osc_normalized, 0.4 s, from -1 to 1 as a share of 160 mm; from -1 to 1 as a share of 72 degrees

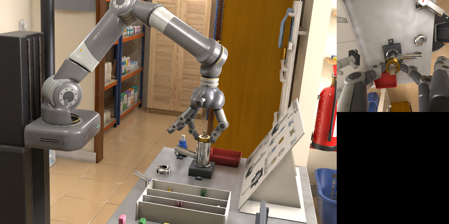R 589 -45 140, 0 0 -100, -96 29 0, 35, tips 0 -30 175, 30 115 165, 0 28 177, -30 109 169. Camera 648 -1448 604, -13 95 -27, 99 15 6

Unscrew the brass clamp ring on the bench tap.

[0.002, -0.001, 0.000, -0.001, 0.001, 0.642, 0.73, 0.000, -0.021, 0.014, 0.000, -0.027, 0.020, 0.000, 0.030, 0.019, 0.000, -0.018, 0.011]
